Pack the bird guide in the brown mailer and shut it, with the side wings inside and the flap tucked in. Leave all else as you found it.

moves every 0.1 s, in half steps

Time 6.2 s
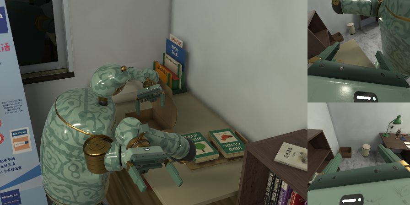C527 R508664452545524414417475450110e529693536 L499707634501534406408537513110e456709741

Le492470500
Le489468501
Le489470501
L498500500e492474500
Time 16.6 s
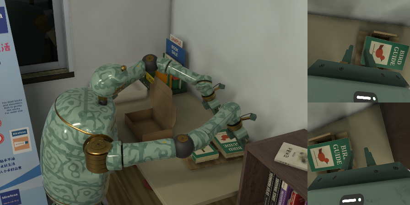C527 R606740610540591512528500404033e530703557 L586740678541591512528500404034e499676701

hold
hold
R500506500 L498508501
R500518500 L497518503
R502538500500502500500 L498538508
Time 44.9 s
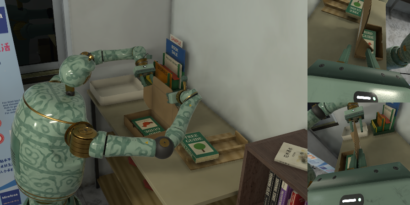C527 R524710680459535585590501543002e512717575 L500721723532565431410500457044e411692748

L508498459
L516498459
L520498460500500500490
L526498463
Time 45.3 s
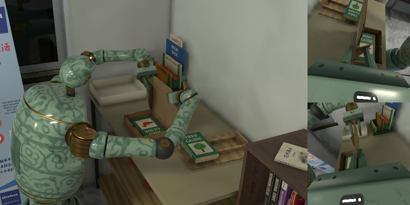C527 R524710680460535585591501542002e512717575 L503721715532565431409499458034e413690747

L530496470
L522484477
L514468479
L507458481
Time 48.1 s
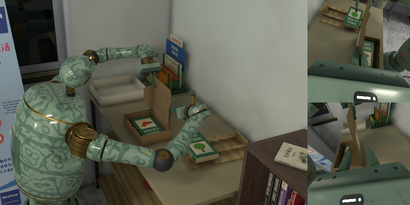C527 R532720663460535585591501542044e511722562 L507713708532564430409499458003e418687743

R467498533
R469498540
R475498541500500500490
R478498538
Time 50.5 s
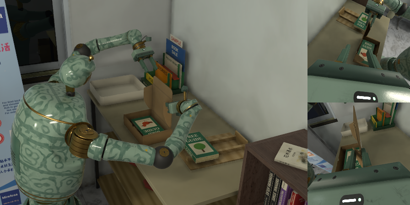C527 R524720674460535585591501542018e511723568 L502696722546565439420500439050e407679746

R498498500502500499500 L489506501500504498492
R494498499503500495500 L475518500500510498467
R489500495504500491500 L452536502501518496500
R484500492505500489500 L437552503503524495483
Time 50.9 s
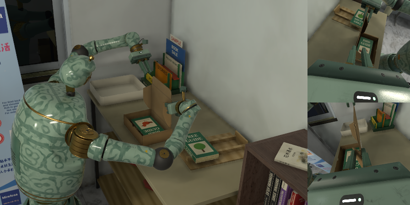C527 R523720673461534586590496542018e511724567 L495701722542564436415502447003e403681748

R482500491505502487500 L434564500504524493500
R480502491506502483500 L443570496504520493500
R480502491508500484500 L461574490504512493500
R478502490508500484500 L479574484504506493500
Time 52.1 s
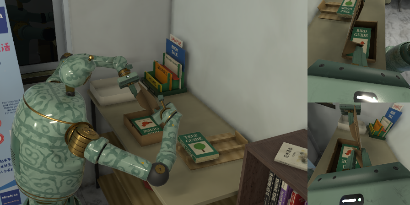C527 R510724667476531592579451537018e507732551 L481730709546563437412524459000e385696755

R465526485517500465500 L472532487509500482500
R467528485517500465500 L474534487509500482500
R468532486517500465500 L478536490506500483500
R470532486517500465500 L480536491508500484500
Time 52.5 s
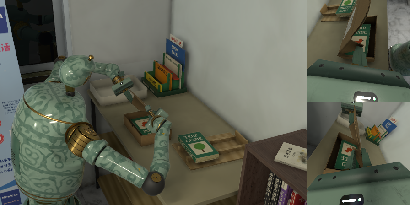C527 R503730664483525595564429530018e503737544 L476737707554560441416538461000e377701755

R474534487516500467500 L481532495508500484500
R478532488516500469500e480516472 L478524499510500484500
R484526492513500474500e486512480 L470500511512502486500
R489518495509500482500 L466472522513504491500
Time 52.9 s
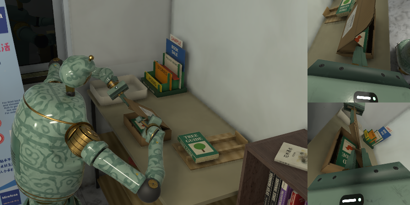C527 R499736662487518598547415522018e498741538 L471740708560558445421550465000e369704755

R493512496505500489500 L473450518518506494500
R494508499504500493500 L485438502524508496500
R496506499503500495500 L501432478532508498500
R498504500 L515434458535510499500e552448505
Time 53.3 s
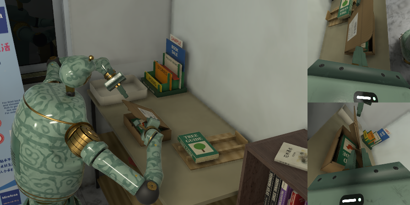C527 R498738662488516598542411520018e497742537 L469727707559566454421557479000e367701754

L522442444537512499500e568434499
L524452436537512499500
L527470426537510499500
R500498500500502500497 L527480416537510499500
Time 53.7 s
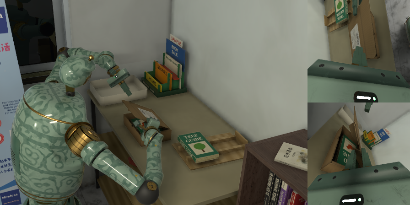C527 R498738662488516598542412520018e497742537 L475719693557576469420560502000e383687753

L527494408535512499500
R500498500500500500492 L527506402535512499500e606418446
R500496500 L527518400533510498500
R502492499500500498495 L524522405530510497500
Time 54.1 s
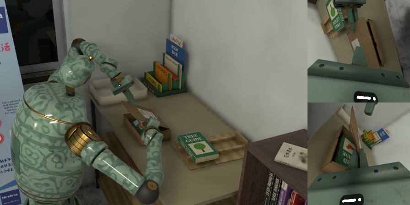C527 R498738662488517598542412520005e497742537 L481721673555582485422557524000e405670742

R502492500 L518520426521508497500
R502492500 L511514449515506500500
L504506474
hold
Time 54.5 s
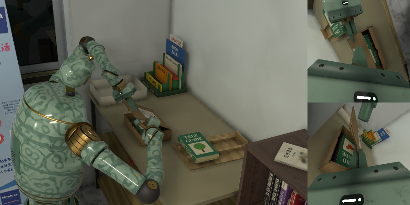C527 R499737662489518598542412521005e498741537 L483723664555583490423555532000e417664732

hold
hold
L496510499500502500500
L492520498500504500500
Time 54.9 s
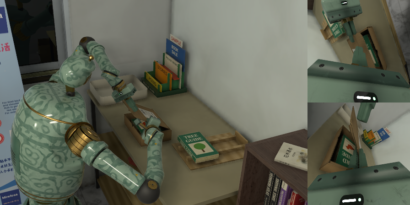C527 R499737662489518598542412521005e498741537 L483725664555583490423555532000e418664732

L488534499500506498500
L486544499
L490552500502502500500
R498494500504500501500 L496556501501502502500
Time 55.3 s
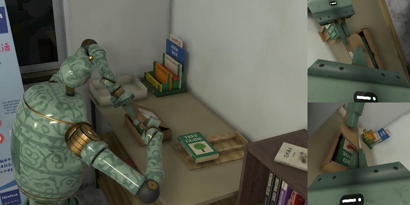C527 R499738662489518598541411521005e498741537 L481733664556582488425556534000e419668733

L507554506
L518552511
R498494500504500499500 L524546512
R495498497505500495500 L524542512e519522499
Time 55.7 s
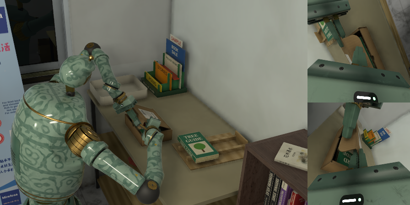C527 R499739662489518598540411521005e498742537 L484741665556582487425556535000e423673734

R489506495507500487500 L513540507e517518498
R485516494509500480500 L501534502e515516498
R483520496512498476500 L492524498e512510495
R484520496511498480500 L489510495e505500497
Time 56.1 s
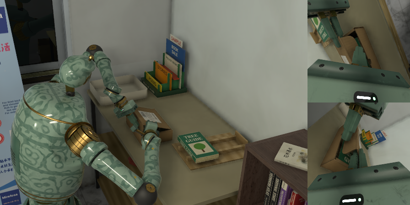C527 R498742661493513599528405515005e495744535 L484747665555583488424555535000e425676734

R488514497507498487500 L491484496500498500500
L494458499
L503446503
L515452508
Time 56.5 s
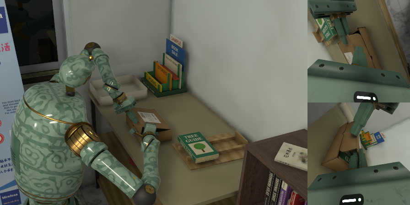C527 R497743661493512599525404513005e494745535 L483740665555583488424555534000e423673734

L530474512
L537496516
L532512512
L519516507
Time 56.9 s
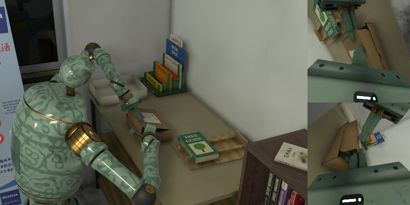C527 R497744661492512599525404514005e494745535 L490739668555583488424555534000e423673734

L507510504
hold
hold
hold
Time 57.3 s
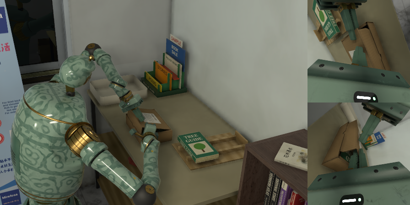C527 R497744661492512599524404514005e494745535 L491740668555583488424555534000e424674734

R496496499502498499510 L500502500
R498496500502498499525
R500500498500500500500 L498500500
R503500495500502502500 L498498500
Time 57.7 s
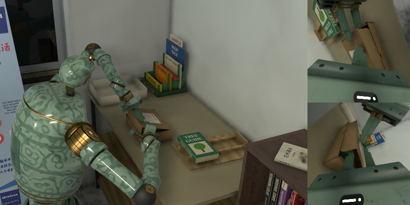C527 R497744660492512599524404514030e494744534 L491740668555583488424555534000e424674734

R510500478
R516498459
R519498447
R520498445498500501500
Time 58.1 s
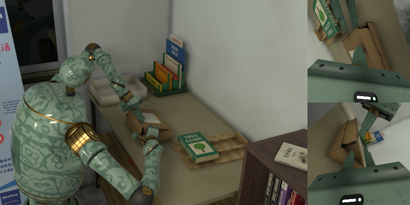C527 R501744652493512599525404513030e492741527 L491740668555583488424555534000e424674734

R520492445497500505500
R520488445498500508500
R516484451498500510500 L496504499
R515484456496500509503 L496510499500502500500
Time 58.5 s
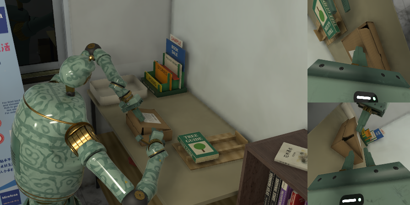C527 R505741641492514599531406516030e486738519 L490740668555583488424556535000e424674734

R510484468495500511500 L495522497500504500500
R507486479495500511500 L494530499500504500500
R505490489 L494528499
R504492493499500504500 L496520499500502500500
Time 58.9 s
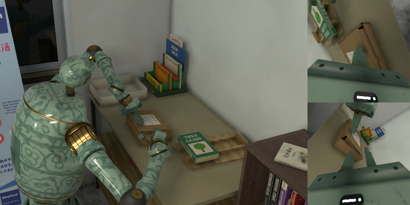C527 R506739636491516598536409518033e485734515 L489746668555582487425556536000e425677735

R501496496499500504500
hold
R498498500
R498498500
L498500500
R500498498 L498504500
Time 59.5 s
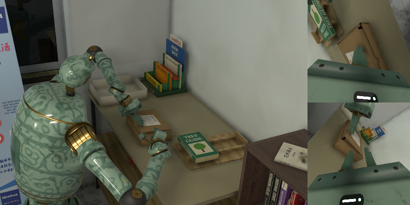C527 R506738636491516598538409518033e485733515 L489746668555582486426556537000e425678735

R501494494500500502503 L498510500
R502490490497502505500 L498518500
R503488486496502509500 L496524499500502502500e507506498
R503488488496500507500 L496522499e507506496
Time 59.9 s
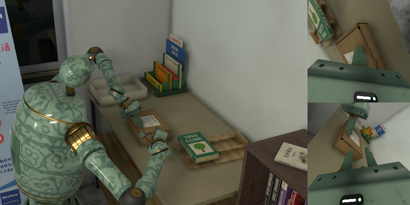C527 R507737634492518598541411520036e484731513 L489750668555582486426556537000e426679735

R500490490499500506500 L497518497
hold
R499496498 L498504500
R500498500
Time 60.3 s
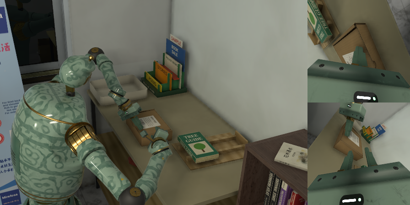C527 R507735633491518598544412520036e484730512 L489752668555582486426556537000e427680735

hold
L498500500
L498492500
R498498500500500500503 L496478501500500500510
R499490496499500504500 L492456508500500498508
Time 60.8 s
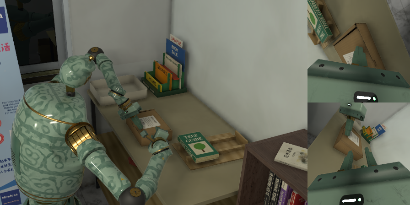C527 R507736633491518598544412520039e484730512 L489750668554583486426555537009e426679735

R500482494496500507504 L484440521500500500517
R500468490495500513500 L471432542
R501456486492500516505 L460434562502500500538
R504448483491502518500 L456436569
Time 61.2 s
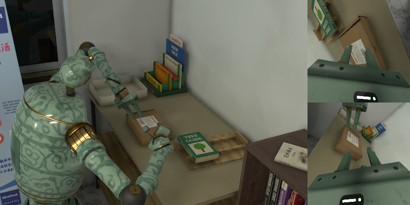C527 R508729631490521597551417523048e485725511 L483737676555583486426555537044e413674741

R504450484493502519500 L457440565500500500506
R503464488494500515500 L467454549
R502476492496500509500 L478472532e451498513
L490488514
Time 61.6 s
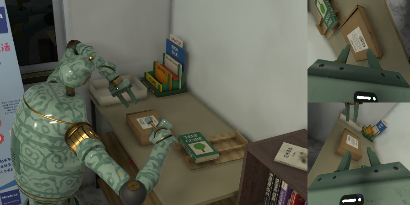C527 R509721628488524596560424526048e485721511 L476728686555582486426556537050e397674746

R500496498500500500503
hold
hold
L500498500
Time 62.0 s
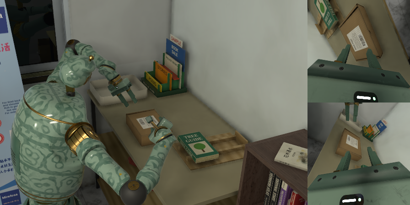C527 R509721628488524596560424526051e485721511 L476727687554583486425555537050e396673746

hold
hold
hold
hold
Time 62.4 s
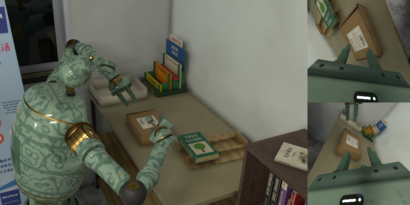C527 R509721628488524596560424526051e485721511 L476727687555583486425555537050e396673746

hold
hold
hold
hold
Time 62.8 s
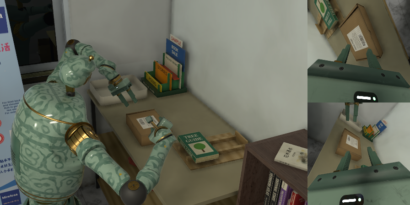C527 R509721628488524596560424526051e485721511 L476727687555583486425555537050e396673746

done
